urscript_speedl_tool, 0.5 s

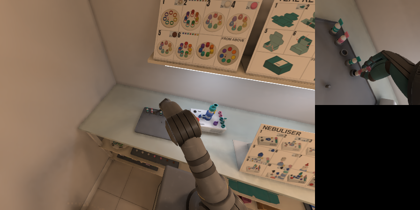R 63 674 533, 17 98 1, -4 0 100, 8, tips 12 29 105, 20 49 106, 5 49 105. Base. Head 17 49. Camera 735, 0 75 66, 100 0 0

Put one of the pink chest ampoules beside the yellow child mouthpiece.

speedl(in_tool([-0.181, 0.046, -0.074, 0.03, -0.14, 0.14]), a=5)
rq_move(255)
set_thumb([0.001, 0.002, -0.001])
set_index([0.000, 0.000, 0.000])
set_middle([0.000, -0.002, 0.000])
set_base([0.000, 0.000, 0.000])
set_head([0.00, 0.00])
